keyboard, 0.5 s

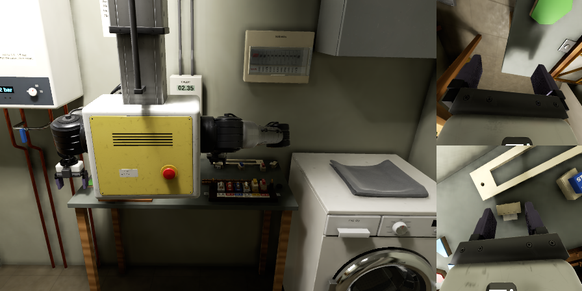R 15 653 1413, 14 85 51, 97 -1 -25, 56. L -612 643 1120, 0 100 0, 100 0 6, 94. Base. Camera 698, 1 37 93, 100 -2 0

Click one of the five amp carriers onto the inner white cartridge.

R> a2 f19
